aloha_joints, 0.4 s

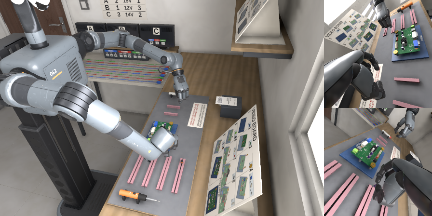R joints 97 34 -140 83 27 27 58, 551 -24 859, 0 0 -100, 1 100 0, 0, tips 18 35 107, 25 55 109, 6 44 71, -13 41 63. L joints 20 74 -31 105 95 -51 -37, 537 311 913, 0 0 -100, -55 83 0, 16, tips 17 -23 108, 26 -69 109, 6 -44 75, -13 -40 66. Torso joints 713. Base. Camera 752 -691 1653, -24 75 -61, 96 26 -6
[0.346, 1.299, -0.545, 1.831, 1.663, -0.889, -0.644, 0.17, 0.017, -0.023, 0.108, 0.026, -0.069, 0.109, 0.006, -0.044, 0.075, -0.013, -0.040, 0.066, 1.685, 0.593, -2.443, 1.444, 0.465, 0.478, 1.006, 0.00, 0.018, 0.035, 0.107, 0.025, 0.055, 0.109, 0.006, 0.044, 0.071, -0.013, 0.041, 0.063, 0.713, 0.000, 0.000, 0.000]

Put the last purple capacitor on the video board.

[0.346, 1.301, -0.543, 1.832, 1.664, -0.889, -0.645, 0.17, 0.017, -0.024, 0.107, 0.026, -0.069, 0.109, 0.006, -0.044, 0.074, -0.013, -0.040, 0.066, 1.714, 0.604, -2.297, 1.690, 0.441, 0.163, 1.132, 0.00, 0.018, 0.043, 0.105, 0.024, 0.047, 0.104, 0.006, 0.044, 0.067, -0.013, 0.041, 0.060, 0.712, 0.000, 0.000, 0.000]
